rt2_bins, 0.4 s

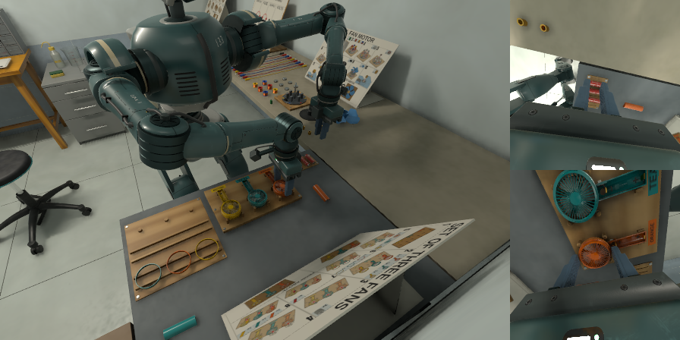R 406 45 41, 0 1 -100, -95 32 0, 60. L 361 284 91, 0 -1 -100, 97 -25 0, 19. Base. Camera 730 -356 592, -54 48 -69, 67 74 -2

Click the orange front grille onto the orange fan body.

0 128 128 134 128 128 128 116 128 128 128 128 128 128 211 128 128 128
